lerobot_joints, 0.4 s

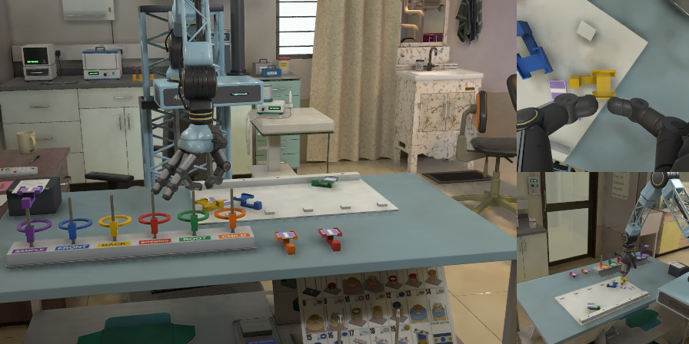R joints 7 39 0 117 0 24 61, 630 -68 70, 0 1 -100, 37 -93 -1, 10, tips 0 -18 158, 30 124 157, 0 16 160, -30 125 157. Torso joints 604. Base. Camera 2092 -330 524, -93 26 -27, 27 96 -1
{"j1.pos": 7.3, "j2.pos": 39.4, "j3.pos": 0.3, "j4.pos": 116.9, "j5.pos": 0.2, "j6.pos": 23.9, "j7.pos": 61.4, "grip.pos": 7, "thumb_x.pos": 0.0, "thumb_y.pos": -17.9, "thumb_z.pos": 157.7, "index_x.pos": 30.3, "index_y.pos": 124.3, "index_z.pos": 156.9, "middle_x.pos": 0.0, "middle_y.pos": 15.6, "middle_z.pos": 159.9, "ring_x.pos": -30.3, "ring_y.pos": 124.5, "ring_z.pos": 157.1, "t1.pos": 603.5, "forward.pos": 0.0, "left.pos": 0.0, "turn_left.pos": 0.0}

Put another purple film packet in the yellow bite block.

{"j1.pos": 0.4, "j2.pos": 37.5, "j3.pos": -6.7, "j4.pos": 121.5, "j5.pos": 10.2, "j6.pos": 21.7, "j7.pos": 80.1, "grip.pos": 29, "thumb_x.pos": 0.0, "thumb_y.pos": -36.3, "thumb_z.pos": 158.7, "index_x.pos": 30.3, "index_y.pos": 124.7, "index_z.pos": 156.6, "middle_x.pos": 0.0, "middle_y.pos": 34.0, "middle_z.pos": 159.9, "ring_x.pos": -30.3, "ring_y.pos": 125.1, "ring_z.pos": 156.4, "t1.pos": 603.5, "forward.pos": 0.0, "left.pos": 0.0, "turn_left.pos": 0.0}
